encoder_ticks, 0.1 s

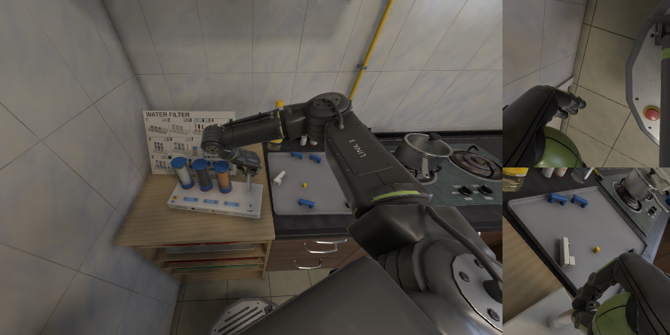R joints 96 25 -112 87 81 -106 155, 503 -211 969, 1 -1 -100, -8 -100 1, 4, tips 17 37 123, 23 49 124, 7 62 126, -10 42 56, -22 41 52. L joints 24 28 -123 58 59 -36 103, 28 257 487, -76 -24 -61, -38 -59 71, 96, tips 15 12 123, 21 -106 124, 4 -106 125, -13 -107 122, -28 -104 102. Torso joints 473. Base. Head -25 45. Camera 99 -35 1444, 64 -30 -71, -42 -91 0
3144,2327,776,3036,2968,848,3816,4,17,37,123,23,49,124,7,62,126,-10,42,56,-22,41,52,2317,2362,649,2709,2717,1643,3220,96,15,12,123,21,-106,124,4,-106,125,-13,-107,122,-28,-104,102,473,0,0,2048,1764,2560

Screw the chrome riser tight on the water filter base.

3144,2327,777,3036,2970,847,3816,0,15,51,118,21,45,122,6,46,119,-10,44,55,-22,42,51,2317,2362,649,2709,2717,1643,3220,96,15,12,123,21,-106,124,4,-106,125,-13,-107,122,-28,-104,102,473,0,0,2048,1765,2560
